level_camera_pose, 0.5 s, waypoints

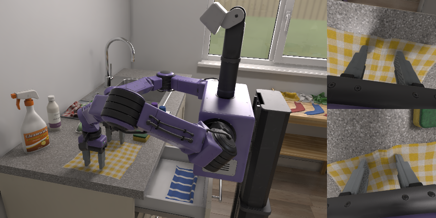R -192 622 1028, 1 100 0, 96 -1 -26, 52. L -244 621 845, 1 100 0, -96 1 27, 52. Base. Camera 1555, 2 41 91, 100 -4 0
R452655507501600500596499474052 L439655461501600500404501527052 B500500500

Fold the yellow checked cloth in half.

R452657507500600500597500474052 L439657463500600500403500525052
